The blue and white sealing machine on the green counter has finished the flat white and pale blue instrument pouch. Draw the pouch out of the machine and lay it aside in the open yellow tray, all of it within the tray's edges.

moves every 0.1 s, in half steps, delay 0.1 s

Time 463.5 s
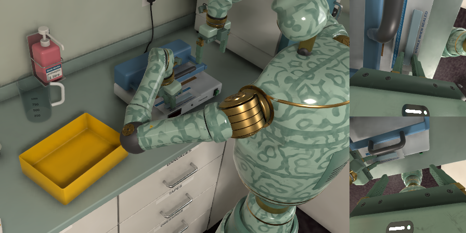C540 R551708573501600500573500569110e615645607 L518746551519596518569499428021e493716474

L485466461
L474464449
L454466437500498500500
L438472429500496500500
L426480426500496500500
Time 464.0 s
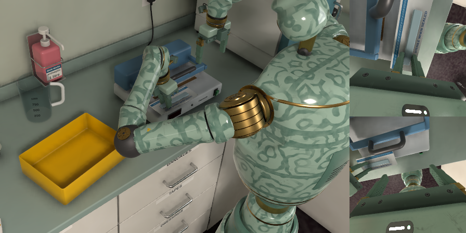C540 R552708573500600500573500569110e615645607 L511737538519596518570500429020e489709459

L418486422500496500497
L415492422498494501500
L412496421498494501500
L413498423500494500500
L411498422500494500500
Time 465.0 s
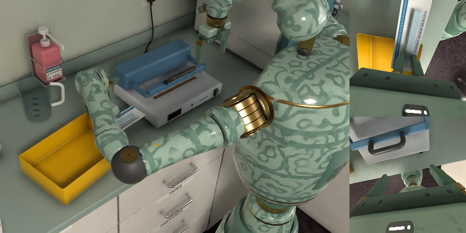C540 R551708572500600500573500569110e615645607 L468735500517596520576500435019e493693427

L411508430500494503500
L419510436500496503500
L429510446498496501500
L448508462
L467506480
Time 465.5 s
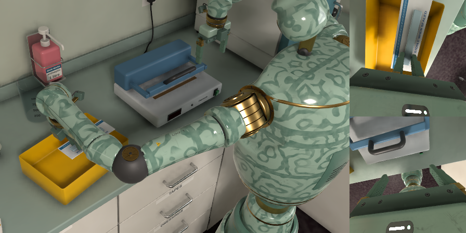C540 R551708572500600500573500569110e615645607 L446737482516596521579500438019e494691426

L486502491
hold
hold
L501500502
hold
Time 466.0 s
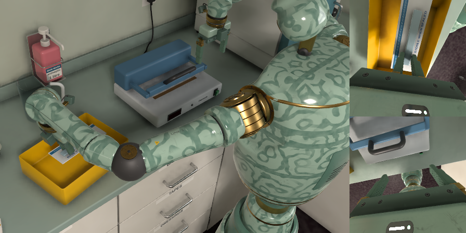C540 R551708572501600500573500569110e615645607 L441738479516597520579500438019e493691428

hold
L500512500
L500526497
L500550497502498499500
L499568496
L499574496
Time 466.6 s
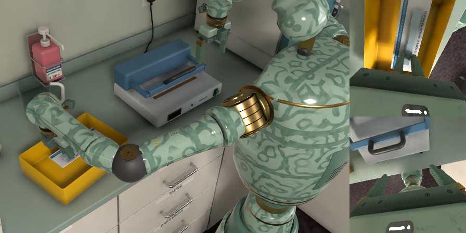C540 R551708572501600500573500569110e615645607 L441743479516597521579500439019e493693428

L499568496
L499554498
L499536498
L500522497
L502510499
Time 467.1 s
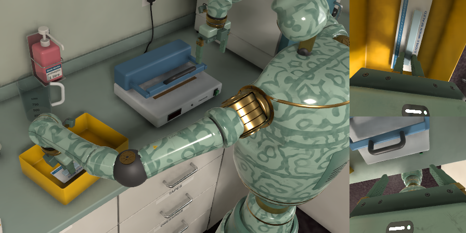C540 R551708572501600500573500569110e615645607 L441760478516596521579500439019e494699429

L502504499
hold
hold
L502504499500500500512
hold
hold
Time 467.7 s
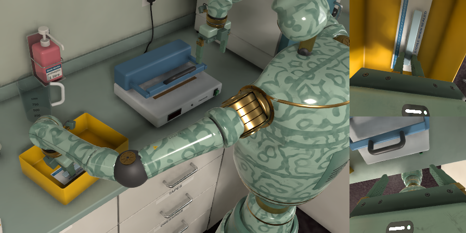C540 R552708572501600500573500569110e615645607 L441761478516596521579500439030e494699429

hold
L501492502
L501482502
L500462500500500500510
L502440499
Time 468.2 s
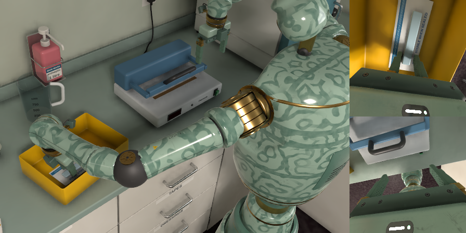C540 R551708572501600500573500569110e615645607 L441759478516596521579500439031e494699429

L506418495500500500518
L515408486
L528406474500500500524
L544412462
L555424453499500498521
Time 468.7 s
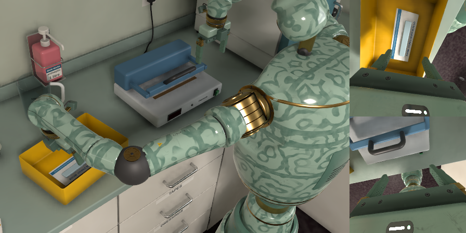C540 R551708573501600500573500569110e615645607 L445737474515597521579501439081e495689423

L556434452
L548450458500500497508
L535468470
L519482483
hold
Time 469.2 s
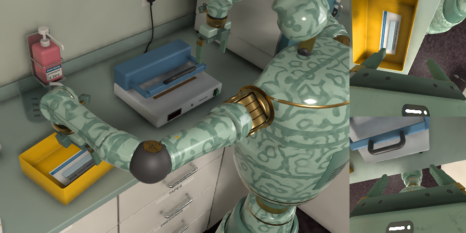C540 R552708572501600500573500569110e615645607 L457724464516596521580500439110e505670409

hold
hold
hold
hold
hold
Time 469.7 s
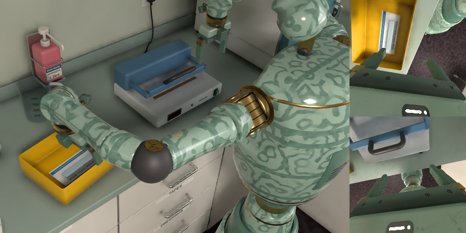C540 R551708572501600500573500569110e615645607 L457724464516596521579500439110e506670409

hold
hold
hold
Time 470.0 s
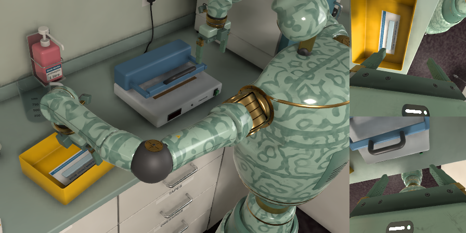C540 R551708572501600500573500569110e615645607 L457724464516596521579500439110e506670409

hold
hold
hold
hold
hold
L502498499
done
